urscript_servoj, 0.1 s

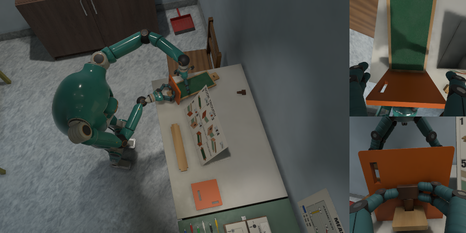R joints 50 -2 -54 88 -39 -44 149, 509 231 85, 83 54 -13, 55 -84 0, 34, tips 0 -26 130, 12 26 130, -12 26 131. L joints 101 65 -77 78 -79 88 -21, 568 269 135, -7 -4 -100, 56 -83 -1, 126, tips 0 87 138, 12 -85 140, -12 -84 140. Torso joints 431. Base. Camera 743 -775 1827, -10 42 -90, 99 12 -6
servoj([0.8700, -0.0304, -0.9436, 1.5424, -0.6865, -0.7722, 2.6039]) # right
rq_move(186) # right
set_thumb([0.000, -0.026, 0.130]) # right
set_index([0.012, 0.026, 0.130]) # right
set_middle([-0.012, 0.026, 0.131]) # right
servoj([1.7660, 1.1292, -1.3501, 1.3680, -1.3845, 1.5388, -0.3587]) # left
rq_move(0) # left
set_thumb([0.000, 0.087, 0.138]) # left
set_index([0.012, -0.085, 0.140]) # left
set_middle([-0.012, -0.084, 0.140]) # left
set_torso([0.431])
set_base([0.000, 0.000, 0.0000])

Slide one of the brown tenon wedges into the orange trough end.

servoj([0.8469, -0.0347, -0.9429, 1.5156, -0.7260, -0.7399, 2.6303]) # right
rq_move(215) # right
set_thumb([0.000, -0.012, 0.123]) # right
set_index([0.012, 0.015, 0.126]) # right
set_middle([-0.012, 0.016, 0.127]) # right
set_index([0.012, -0.086, 0.140]) # left
set_middle([-0.012, -0.085, 0.140]) # left
set_base([0.000, 0.000, -0.0001])
